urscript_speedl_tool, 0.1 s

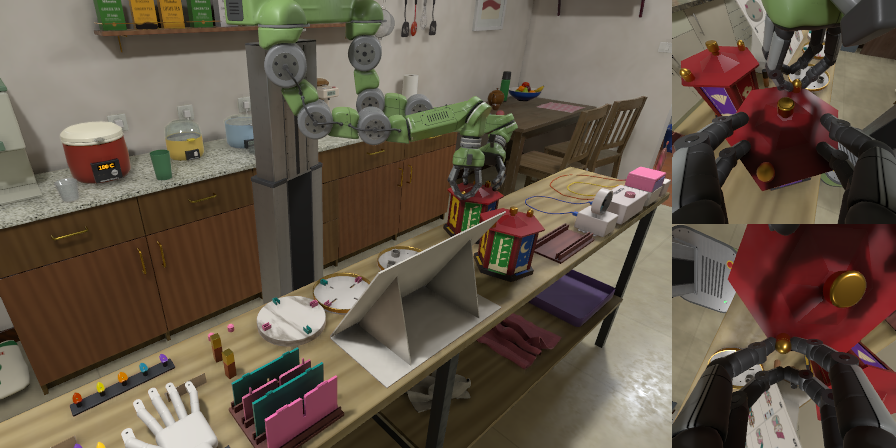R 403 537 1239, -4 99 -17, 97 0 -24, 11, tips 19 -14 146, 18 13 146, -18 5 143, -18 -5 143. L 482 528 1333, -45 57 -69, -84 0 55, 80, tips 19 48 147, 18 -48 146, -18 -48 147, -18 48 147. Base. Camera 709, 0 46 89, 100 0 0

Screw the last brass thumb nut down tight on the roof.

speedl(in_tool([-0.002, -0.036, 0.001, 0.37, 0.01, 2.06]), a=5) # right
rq_move(255) # right
set_thumb([0.000, 0.000, 0.000]) # right
set_index([0.000, 0.000, 0.000]) # right
set_middle([0.000, 0.000, 0.010]) # right
set_ring([0.000, -0.010, 0.010]) # right
speedl(in_tool([0.000, 0.000, 0.000, 0.00, 0.00, 0.00]), a=5) # left
rq_move(94) # left
set_thumb([0.000, 0.000, 0.000]) # left
set_index([0.000, 0.000, 0.000]) # left
set_middle([0.000, 0.000, 0.000]) # left
set_ring([0.000, 0.000, 0.000]) # left
set_base([0.000, 0.000, 0.00])
